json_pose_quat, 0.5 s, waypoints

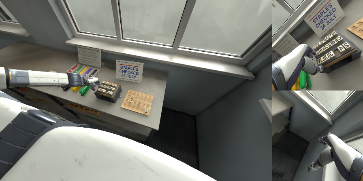R 346 -471 304, 0 0 -100, 100 0 0, 96, tips 15 -12 123, 21 106 124, 4 106 125, -13 107 122, -28 104 102. L 419 480 106, 0 0 -100, -100 -8 0, 18, tips 15 -22 125, 15 -68 125, 7 -44 68, -10 -41 61, -22 -40 55. Base. Head 22 53. Camera 118 28 675, 56 23 -80, 38 -93 0
{"right": {"position": [0.346, -0.471, 0.304], "rotation": [0.000, -0.707, -0.707, 0.000], "gripper": 0.096, "thumb": [0.015, -0.012, 0.123], "index": [0.021, 0.106, 0.124], "middle": [0.004, 0.106, 0.125], "ring": [-0.013, 0.107, 0.122], "little": [-0.028, 0.104, 0.102]}, "left": {"position": [0.419, 0.480, 0.106], "rotation": [0.000, 0.735, -0.678, 0.003], "gripper": 0.018, "thumb": [0.015, -0.022, 0.125], "index": [0.015, -0.068, 0.125], "middle": [0.007, -0.044, 0.068], "ring": [-0.010, -0.041, 0.061], "little": [-0.022, -0.040, 0.055]}, "base": [0.000, 0.000, 0.000], "head": [0.386, 0.926]}

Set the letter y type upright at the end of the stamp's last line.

{"left": {"position": [0.417, 0.481, 0.112], "gripper": 0.017, "thumb": [0.015, -0.024, 0.124], "index": [0.015, -0.070, 0.125], "middle": [0.007, -0.043, 0.073], "ring": [-0.010, -0.040, 0.066], "little": [-0.021, -0.039, 0.060]}}
